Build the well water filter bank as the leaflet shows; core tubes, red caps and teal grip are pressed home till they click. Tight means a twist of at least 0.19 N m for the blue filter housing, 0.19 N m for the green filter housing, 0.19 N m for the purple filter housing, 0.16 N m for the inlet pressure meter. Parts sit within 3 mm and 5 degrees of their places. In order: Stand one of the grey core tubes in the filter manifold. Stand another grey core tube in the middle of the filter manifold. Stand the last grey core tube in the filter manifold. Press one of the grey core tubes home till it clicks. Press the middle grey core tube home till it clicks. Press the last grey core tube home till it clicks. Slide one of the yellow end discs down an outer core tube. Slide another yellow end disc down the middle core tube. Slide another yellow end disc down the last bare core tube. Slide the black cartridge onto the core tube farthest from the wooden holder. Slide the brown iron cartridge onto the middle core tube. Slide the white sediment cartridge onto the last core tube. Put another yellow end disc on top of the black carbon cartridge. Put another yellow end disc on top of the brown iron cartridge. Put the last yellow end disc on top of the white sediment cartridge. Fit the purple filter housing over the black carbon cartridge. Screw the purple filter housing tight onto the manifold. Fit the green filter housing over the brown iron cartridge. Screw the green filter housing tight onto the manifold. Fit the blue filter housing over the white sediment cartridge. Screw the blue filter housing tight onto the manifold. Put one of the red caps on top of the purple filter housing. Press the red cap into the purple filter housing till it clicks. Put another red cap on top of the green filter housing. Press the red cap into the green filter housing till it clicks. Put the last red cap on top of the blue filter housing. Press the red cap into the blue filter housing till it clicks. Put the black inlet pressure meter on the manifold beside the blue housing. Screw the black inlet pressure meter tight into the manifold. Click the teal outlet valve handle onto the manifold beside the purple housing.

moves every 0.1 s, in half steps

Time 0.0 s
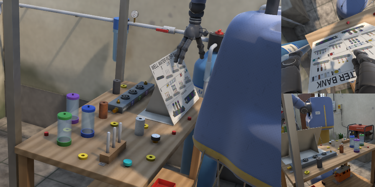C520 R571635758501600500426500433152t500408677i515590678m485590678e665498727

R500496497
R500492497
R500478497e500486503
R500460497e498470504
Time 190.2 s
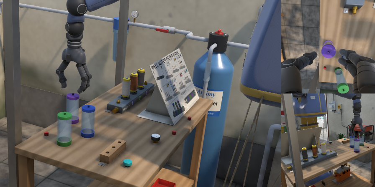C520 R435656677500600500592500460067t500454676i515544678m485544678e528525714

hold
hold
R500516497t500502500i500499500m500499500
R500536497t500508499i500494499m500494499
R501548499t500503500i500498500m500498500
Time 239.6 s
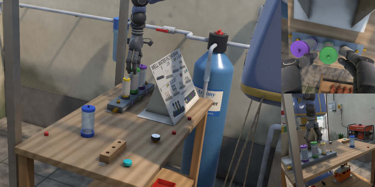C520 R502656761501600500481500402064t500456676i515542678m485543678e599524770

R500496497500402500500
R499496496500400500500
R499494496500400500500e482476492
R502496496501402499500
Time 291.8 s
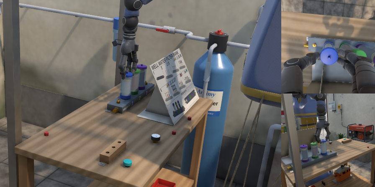C520 R493656739501600500539499592052t500464677i515538678m485539678e577503757

R501498499500536500500t500515495i500487497m500486497
R501498499500562500500t500517495i500485497m500484497
R501498499500584500500t500518495i500485497m500484497
R500496497501596501500
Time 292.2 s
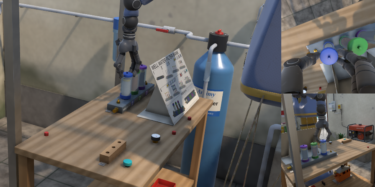C520 R492657739501600500578499562048t500465676i515536678m485537678e579508760

R500498497501602501500m500485497
R500498497500602500500e508538509
R500498497500602500500
R500498497501602501500
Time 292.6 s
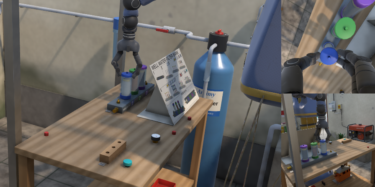C520 R492657740501600500600499492048t500465676i515536678m485537678e582515762

R501498499501600501500e510530508
R501498499499600501500
R500498497500602500500
R500498497501602501500e507528505
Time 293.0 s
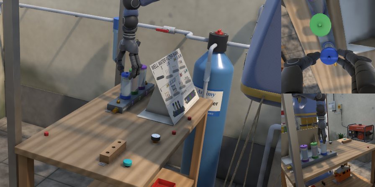C520 R493657740501600500574499433048t500465676i515536678m485537678e585522764

R500498497501602501500
R500498497501602501500
R500498497501602501500
R500498497501602501500e508526503
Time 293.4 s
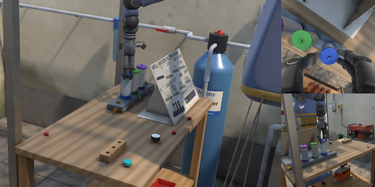C520 R493657740501600500509500400048t500465676i515536678m485537678e588527765

R500498497501600501500
R500498497501600501500
R500498497501600501500e501526501
R500498497501598501500
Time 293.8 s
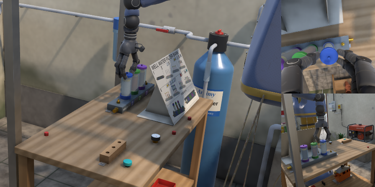C520 R494657740501600500432501426048t500465676i515536678m485536678e590532766

R500498497500596500500
R500498497500596500500e503522500
R500498497501598499500
R499498496503598500500
